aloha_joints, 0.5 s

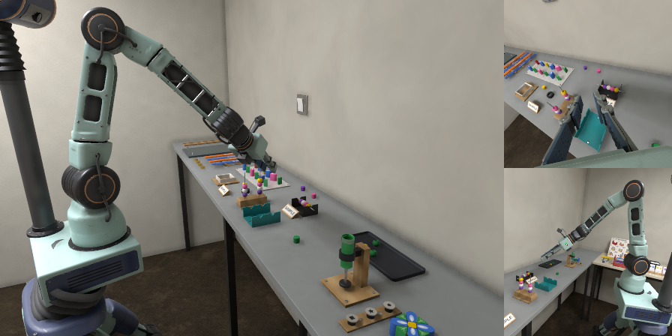R joints -10 9 -32 128 88 36 64, 558 -38 191, 71 29 -64, 39 -92 1, 27. Torso joints 320. Base. Camera -106 -868 516, 56 77 -30, 80 -59 -3
[-0.181, 0.157, -0.566, 2.236, 1.541, 0.626, 1.111, 0.20, 0.320, 0.000, 0.000, 0.000]

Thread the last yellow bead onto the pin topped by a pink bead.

[-0.141, 0.186, -0.601, 2.184, 1.673, 0.428, 1.224, 0.20, 0.320, 0.000, 0.000, 0.000]
